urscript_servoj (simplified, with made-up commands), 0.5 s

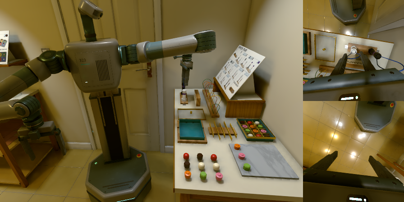R joints 61 50 -68 128 -106 100 -107, 465 -236 78, 0 0 -100, 0 100 0, 128. L joints 107 48 86 131 -96 -76 -88, 0 606 165, 0 -5 -100, -100 0 0, 52. Torso joints 729. Base. Camera 1152 160 635, -88 14 -45, 18 98 -6
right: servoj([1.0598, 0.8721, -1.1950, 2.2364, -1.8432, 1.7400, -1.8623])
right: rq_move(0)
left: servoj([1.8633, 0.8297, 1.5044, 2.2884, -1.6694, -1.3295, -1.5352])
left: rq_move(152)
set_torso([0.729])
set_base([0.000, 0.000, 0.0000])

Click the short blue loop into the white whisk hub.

left: servoj([1.8580, 0.8405, 1.5381, 2.2847, -1.6468, -1.3097, -1.5088])
left: rq_move(172)
set_base([0.000, 0.000, -0.0002])
